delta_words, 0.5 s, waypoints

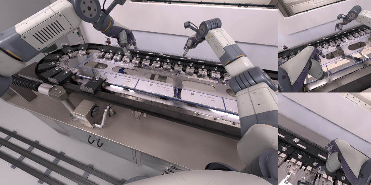R 315 341 708, -22 97 13, 30 -6 95, 50, tips 15 2 124, 15 91 124, 6 44 74, -10 40 66, -21 39 60. L -28 220 447, 40 91 -13, -32 0 -95, 37, tips 15 -11 125, 15 -82 126, 6 -44 74, -10 -40 66, -21 -39 60. Base. Camera 461, 0 73 68, 100 0 0

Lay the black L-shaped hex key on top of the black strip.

R right 77 up 21 near 87 tipnear 2 cw 8 tipright 1 close 34t502523482i502476484m500500500r500500501l500500500 L right 1 close 1t501501500i500500500m500500500r500500500l500500500 B500500500
